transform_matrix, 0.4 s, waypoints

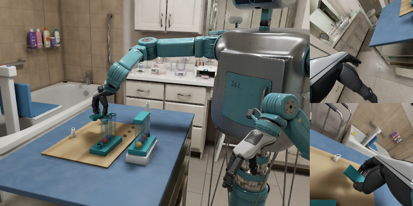R 543 -426 885, 0 0 -100, 17 -99 0, 28, tips 15 26 124, 24 69 125, 6 69 125. L 419 215 877, 0 0 -100, -100 0 0, 96, tips 15 12 123, 21 -106 124, 4 -106 125. Base. Camera 970 559 1267, -56 -77 -29, -81 58 4
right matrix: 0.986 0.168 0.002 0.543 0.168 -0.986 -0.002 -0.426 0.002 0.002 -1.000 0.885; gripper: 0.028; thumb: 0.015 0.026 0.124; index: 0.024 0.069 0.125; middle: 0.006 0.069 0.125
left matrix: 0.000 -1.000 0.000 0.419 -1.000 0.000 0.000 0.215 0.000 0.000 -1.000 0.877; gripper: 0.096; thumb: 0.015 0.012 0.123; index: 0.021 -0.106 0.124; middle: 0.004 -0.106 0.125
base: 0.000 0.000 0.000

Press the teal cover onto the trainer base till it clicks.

right matrix: 0.914 0.407 -0.002 0.555 0.407 -0.914 0.000 -0.362 -0.002 -0.001 -1.000 0.951; gripper: 0.013; thumb: 0.018 0.054 0.114; index: 0.022 0.055 0.121; middle: 0.006 0.054 0.119
left matrix: 0.000 -1.000 0.000 0.419 -1.000 0.000 0.000 0.215 0.000 0.000 -1.000 0.878
